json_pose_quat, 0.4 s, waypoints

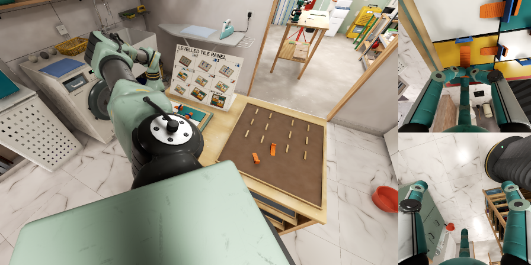R 345 -476 268, 0 0 -100, 0 100 0, 142, tips 0 -82 147, 71 41 147, -71 41 147. L 47 769 97, -11 -10 -99, 90 -43 -5, 3, tips 0 10 145, 7 -2 144, -10 -5 147. Base. Head 71 50. Camera 48 74 643, 21 61 -76, 95 -33 0
{"right": {"position": [0.345, -0.476, 0.268], "rotation": [0.001, 0.000, -1.000, 0.000], "gripper": 0.142, "thumb": [0.000, -0.082, 0.147], "index": [0.071, 0.041, 0.147], "middle": [-0.071, 0.041, 0.147]}, "left": {"position": [0.047, 0.769, 0.097], "rotation": [0.012, 0.841, 0.536, -0.070], "gripper": 0.003, "thumb": [0.000, 0.010, 0.145], "index": [0.007, -0.002, 0.144], "middle": [-0.010, -0.005, 0.147]}, "base": [0.000, 0.000, 0.000], "head": [1.239, 0.870]}

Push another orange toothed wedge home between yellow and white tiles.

{"right": {"position": [0.344, -0.476, 0.268], "rotation": [0.000, 0.000, -1.000, 0.000]}, "left": {"position": [0.051, 0.765, 0.097], "rotation": [0.009, 0.783, 0.615, -0.094], "gripper": 0.000, "thumb": [0.000, 0.001, 0.140], "index": [-0.003, 0.002, 0.138], "middle": [0.005, 0.003, 0.138]}, "base": [-0.001, 0.000, 0.000], "head": [1.238, 0.870]}
